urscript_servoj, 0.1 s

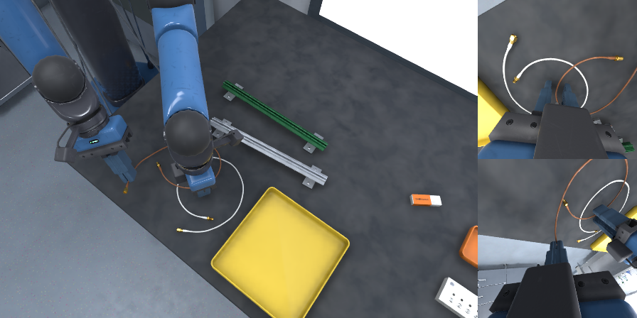R joints 5 11 131 0 -112 -145, 521 -256 69, 50 -4 -87, 57 77 28, 1. L joints -34 61 34 0 -95 -79, 621 -153 12, 0 0 -100, -92 40 0, 24. Torso joints 481. Camera 873 -288 705, -31 31 -90, 70 72 1
servoj([0.0913, 0.1953, 2.2811, 0.0005, -1.9551, -2.5344]) # right
rq_move(252) # right
servoj([-0.5974, 1.0668, 0.5994, 0.0013, -1.6659, -1.3800]) # left
rq_move(190) # left
set_torso([0.481])

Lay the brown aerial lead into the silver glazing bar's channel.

servoj([0.0914, 0.1957, 2.2802, 0.0005, -1.9544, -2.5345]) # right
rq_move(255) # right
servoj([-0.5969, 1.0667, 0.5956, 0.0026, -1.6615, -1.3803]) # left
rq_move(255) # left
